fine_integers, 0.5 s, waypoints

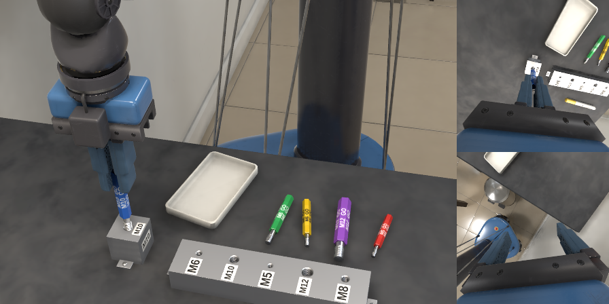R 518 93 1046, 14 22 -96, 96 -27 8, 94. L 677 377 972, 0 0 -100, -59 81 0, 11. Camera 938 900 1470, -48 -60 -64, -75 66 -5
51843,9344,104607,-24016,-18441,-3840,9400,67717,37744,97167,9752,-29859,-15,1092

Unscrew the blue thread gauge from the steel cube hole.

51816,9333,104611,-24016,-18442,-3846,9400,67734,37754,97229,22898,-21514,-14,0
